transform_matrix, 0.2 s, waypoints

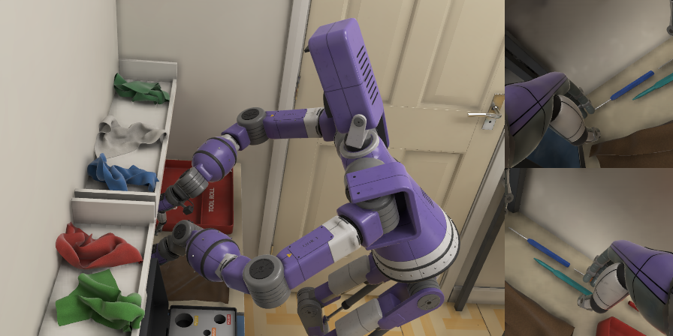R 648 -69 61, 10 1 -99, 99 0 10, 24, tips 15 27 125, 21 66 125, 4 66 125, -12 66 122. L 650 119 61, 14 1 -99, -99 -1 -14, 25, tips 15 -27 124, 21 -67 126, 4 -67 126, -12 -67 121. Base. Camera 472 1266 1305, -7 -80 -59, -100 1 9
right matrix: -0.005 0.995 0.103 0.648 1.000 0.004 0.005 -0.069 0.005 0.103 -0.995 0.061; gripper: 0.024; thumb: 0.015 0.027 0.125; index: 0.021 0.066 0.125; middle: 0.004 0.066 0.125; ring: -0.012 0.066 0.122
left matrix: 0.010 -0.990 0.143 0.650 -1.000 -0.009 0.008 0.119 -0.007 -0.143 -0.990 0.061; gripper: 0.025; thumb: 0.015 -0.027 0.124; index: 0.021 -0.067 0.126; middle: 0.004 -0.067 0.126; ring: -0.012 -0.067 0.121
base: 0.000 0.000 0.000

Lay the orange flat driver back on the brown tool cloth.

right matrix: -0.005 0.995 0.103 0.651 1.000 0.004 0.005 -0.072 0.005 0.103 -0.995 0.060; gripper: 0.023; thumb: 0.015 0.028 0.125; middle: 0.004 0.065 0.125
left matrix: 0.010 -0.990 0.142 0.653 -1.000 -0.009 0.008 0.116 -0.007 -0.142 -0.990 0.060; gripper: 0.022; thumb: 0.015 -0.029 0.124; index: 0.021 -0.065 0.126; middle: 0.004 -0.065 0.126; ring: -0.012 -0.065 0.121
